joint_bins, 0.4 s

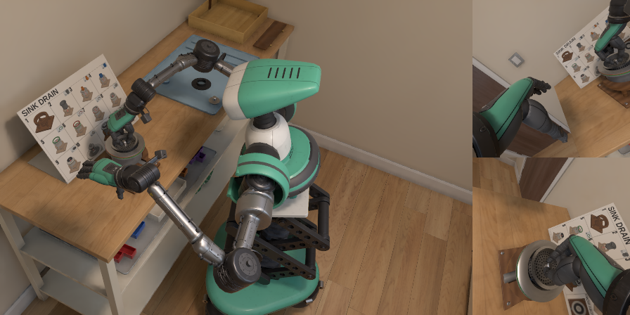R joints 124 20 -92 89 85 -72 42, 568 50 155, -7 -9 -99, 87 49 -10, 3, tips 16 33 124, 16 57 126, 7 45 63, -10 43 56, -22 42 51. L joints 115 91 -68 116 99 -62 6, 517 328 270, 32 -13 -94, -87 35 -34, 96, tips 15 12 123, 21 -106 124, 4 -106 125, -13 -107 122, -28 -104 102. Torso joints 137. Base. Camera 118 1066 1235, 4 -69 -72, -98 -15 10

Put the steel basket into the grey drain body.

125 134 126 140 119 135 137 0 128 128 128 128 128 128 128 128 128 128 128 128 128 128 128 128 128 128 128 128 128 128 255 128 128 128 128 128 128 128 128 128 128 128 128 128 128 128 128 128 128 128
